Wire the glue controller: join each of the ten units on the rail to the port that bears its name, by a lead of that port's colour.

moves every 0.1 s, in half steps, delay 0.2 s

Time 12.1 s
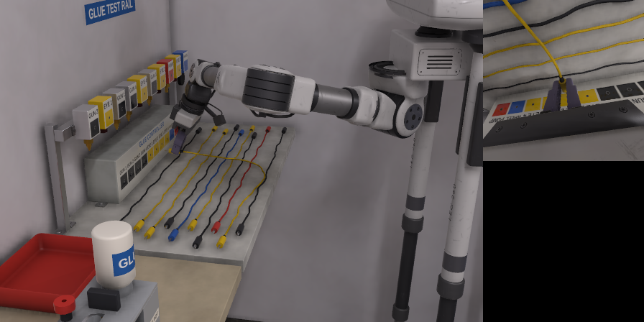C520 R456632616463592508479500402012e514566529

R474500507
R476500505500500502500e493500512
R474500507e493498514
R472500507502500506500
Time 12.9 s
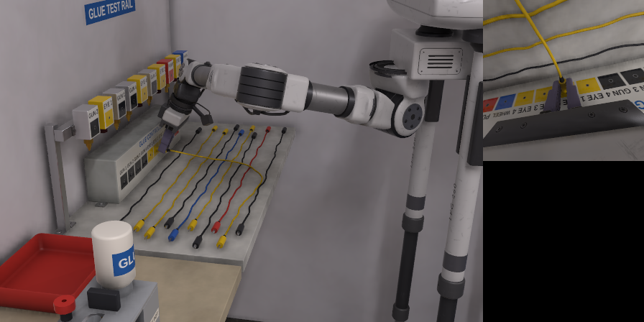C520 R448632618461592505479497402012e511567534

R502498500502502500500
hold
R502500502500500500500
R502500502
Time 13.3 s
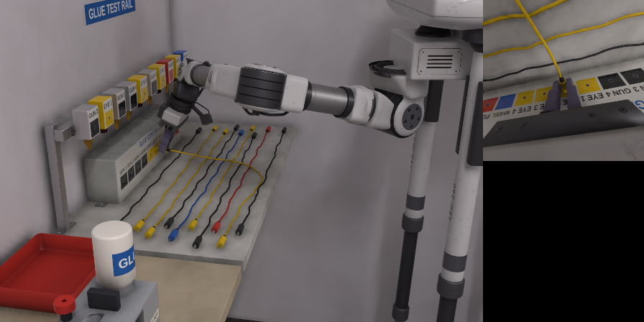C520 R448632618461592506479497402012e511567534

hold
hold
R502500502500502500510
R502500502500502500509
hold
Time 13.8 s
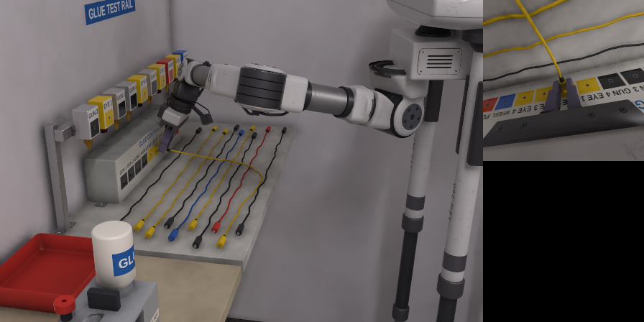C520 R448632618461592506479497402012e511567534

hold
R508490496
R518472495
R528462497500506500500e515476487
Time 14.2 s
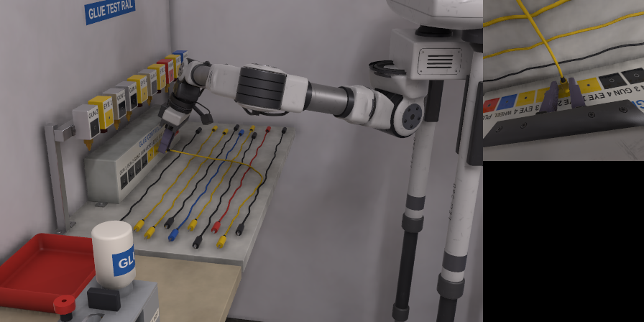C520 R449630618461592506478497402021e511567534

R530468508500520500500e513482487
R533476526500536500500e509492488
R540476544500546498500e502500496
R549474561500552500500e496504508
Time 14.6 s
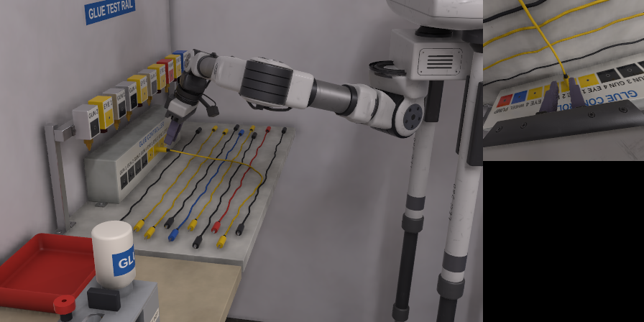C520 R455625620462592511466497406021e514563531

R554474575500556500500e489506517
R556480585500558500500e482510529
R555486591500558500500e476516543
R555496595500558500500e473520551
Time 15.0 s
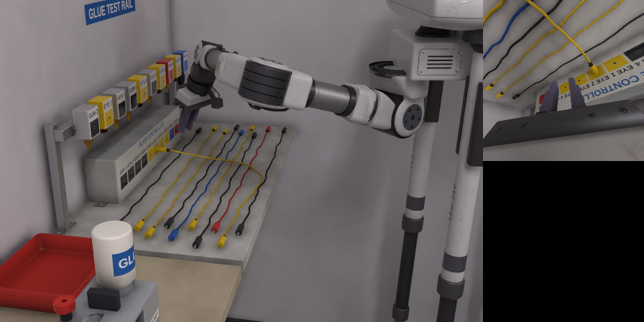C520 R465620634469592524434497425021e512564534

R557502597500558500500e471524561
R555512599500558500500e470528567
R553522601500558500500e472530573
R549530599500558500500
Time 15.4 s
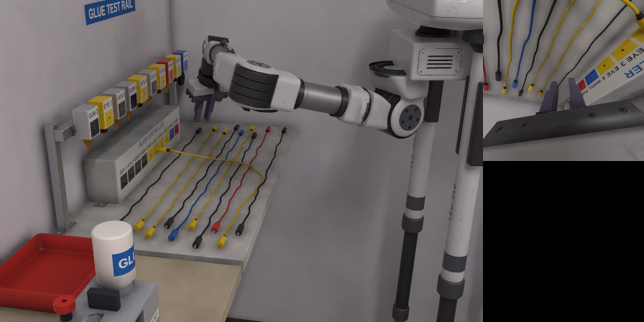C520 R476620653482592533409497458021e506569546

R547538597500558500500
R539540590500554500500
R532540578500550502500e488536573
R523534561500542502500
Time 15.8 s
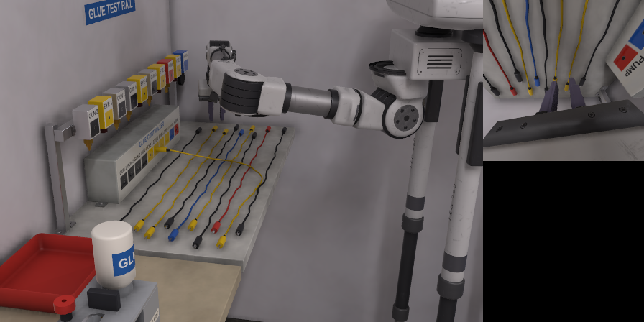C520 R486628675498593537400498501021e501577562

R516526547500532502500
R508518530500520500500
R505508518500510500500
R502500508
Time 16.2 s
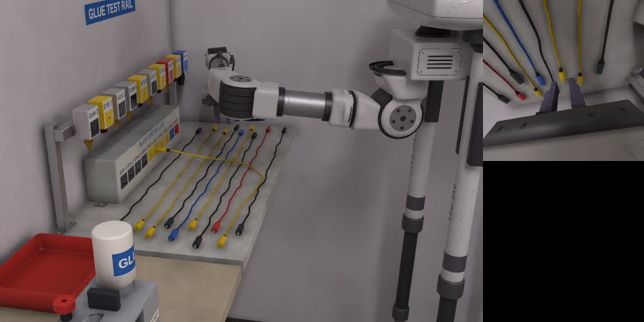C520 R488633683505593536402498520021e500582573

R502498504
hold
hold
hold
R500516502
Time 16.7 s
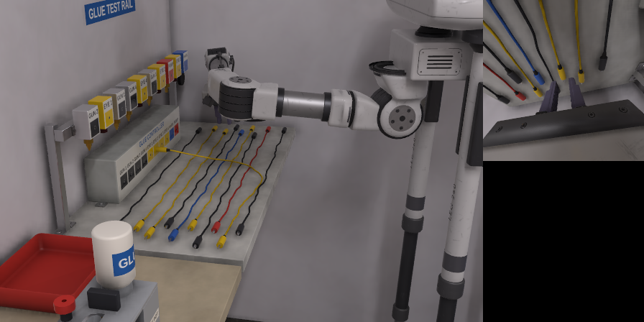C520 R489633684506593536402498522021e500583574

R500532502
R502542502
R500536500e500510498
R500524500e500504496
R500512500500500500479
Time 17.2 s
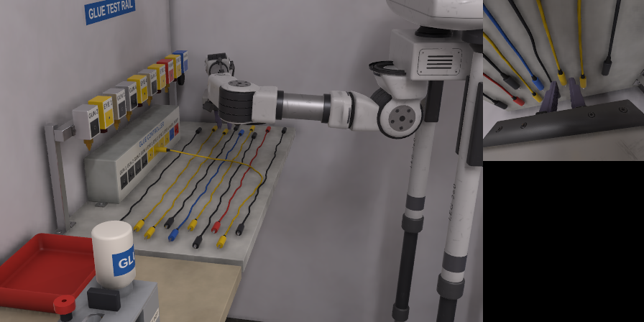C520 R489639685506593536402498522021e500586574

hold
hold
hold
hold
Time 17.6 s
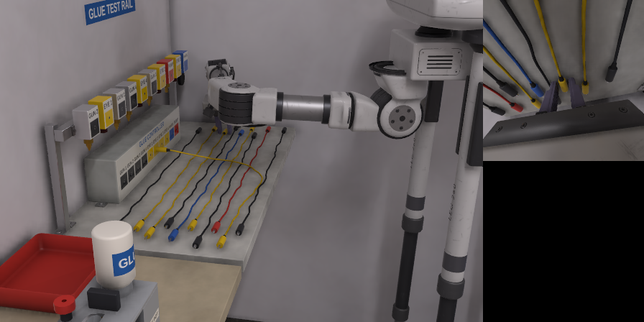C520 R489642685506593536402498522013e500586574

hold
R500498500
R502486498
R506472498500498500500
R516454495500486500500
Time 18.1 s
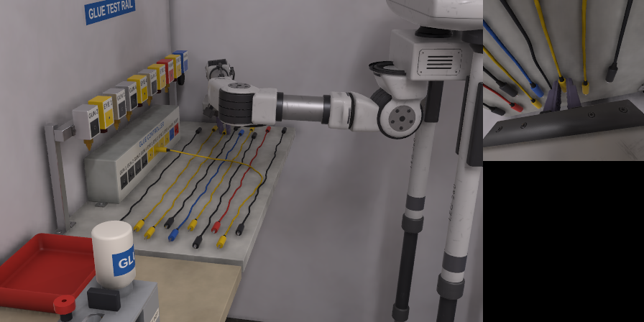C520 R489641685506593536402498522012e500586574

R526442491500474500500
R523432477500460498500e505444472
R512430465500452498500e510432462
R495438448500446498500
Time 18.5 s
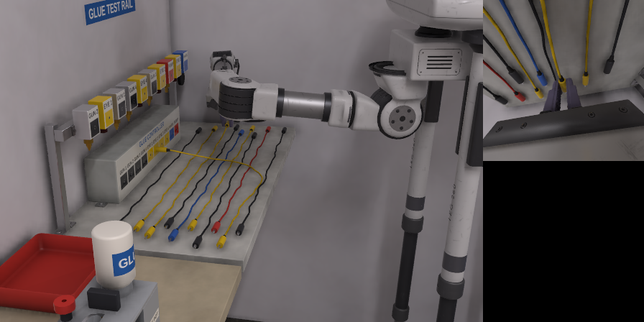C520 R493630683500593537400497505012e501578571

R481450435498442498500
R468466422498442498500
R460478414498442500500e520460433
R453494407500442500500e522466431
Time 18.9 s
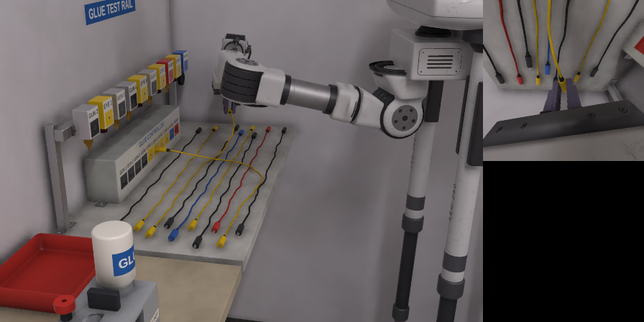C520 R490619670486593534406498467012e504567560

R449502403500442500500e524470431
R447516401500442498500e523482435
R445524401498442498500e521490441
R443534403498442498500e519494451
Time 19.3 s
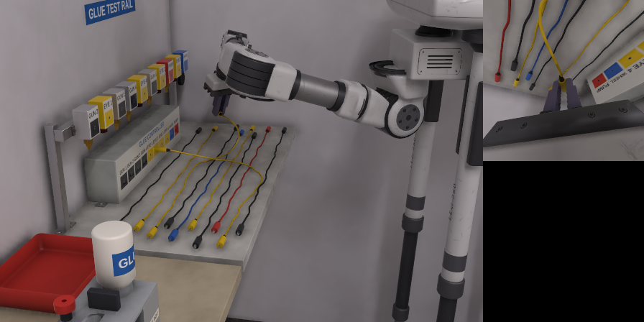C520 R482618654474593527423498436012e508561546

R439540409500442500500e516498459
R438542423500446500500e509504474
R441540439500452500500e503508486
R446534461498462500500e494510506
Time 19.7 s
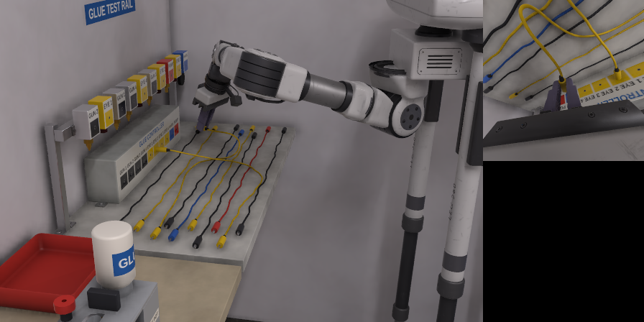C520 R470625634466593515455498411012e511561538

R455526478500472500500e491512510
R468514492500486500500e493506512
R482504497500494500500e498500506
Re498502504
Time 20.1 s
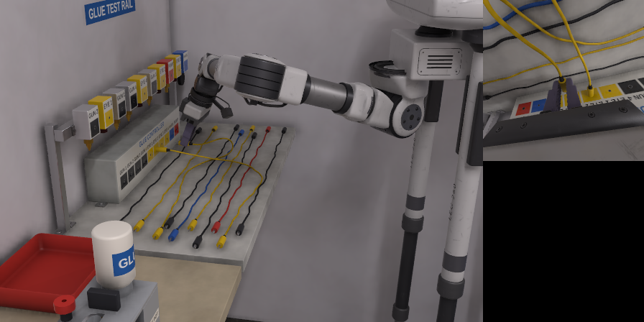C520 R460632627463593506478498402012e510563539

hold
hold
hold
R488500503
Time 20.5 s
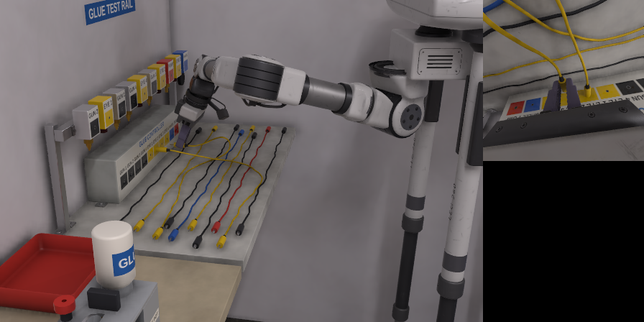C520 R459632627463593506479498402012e510564539

R476500507500500502500
R472500507
R476500507
R474500505500500502500
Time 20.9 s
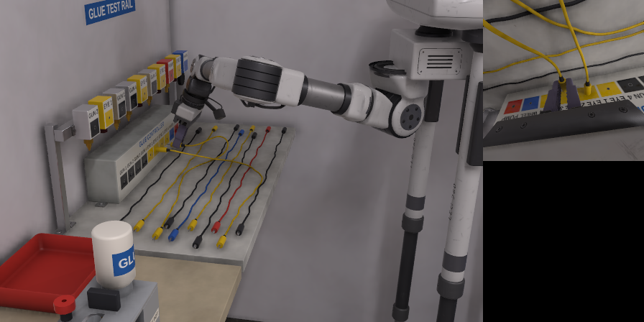C520 R455632628463593506479498402012e509565541

R472500507502500504500e495502512
R472500507502500506500e498500508
R472500507502500506500e498500508
R476498507
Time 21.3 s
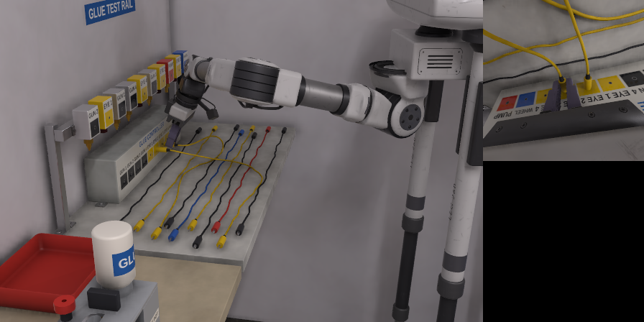C520 R451632628462592506479497402012e508565543

R482500505
R494500502502502502500
R502500500500502500500
R502500500500500498500
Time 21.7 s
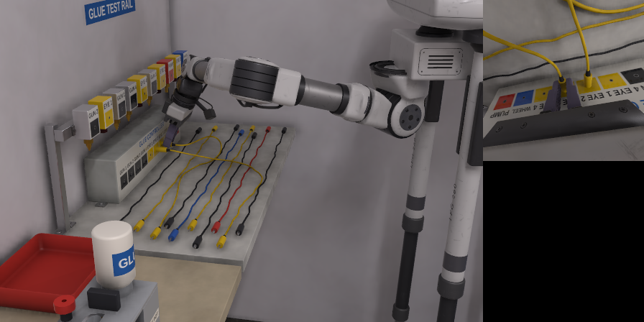C520 R450632629462592506479497402012e508565543

hold
R502500500
hold
hold
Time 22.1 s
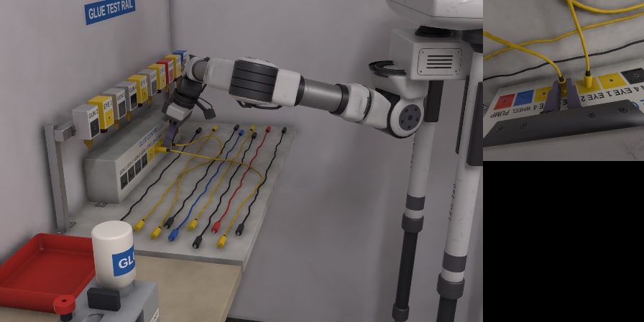C520 R450632629462592506479497402012e508566543

R502500500500500500510
R502500500500500500509
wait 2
R508490498
R518472495
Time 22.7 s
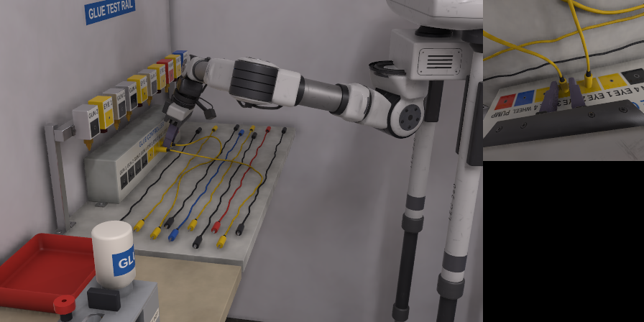C520 R450632629462592506479497402021e508565543

R528462499500510500500
R531466512500524500500
R534472530500540500500e507492490
R538472548500554500500e502494500
